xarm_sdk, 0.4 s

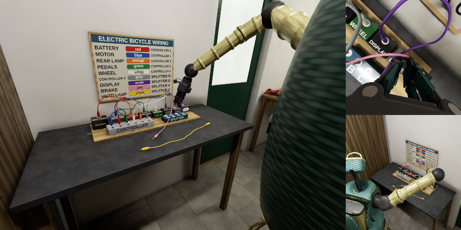R 775 -485 96, 36 5 -93, 10 -99 -2, 11. Base. Camera 194 378 408, 54 -75 -37, -80 -59 3
arm.set_servo_cartesian([775.5, -485.2, 96.3, -178.8, -21.1, 5.3])
arm.set_gripper_position(85)
base.move(0.0, 0.0, 0.0)

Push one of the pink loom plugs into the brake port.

arm.set_servo_cartesian([776.1, -483.7, 85.8, -178.4, -21.4, 5.2])
arm.set_gripper_position(0)
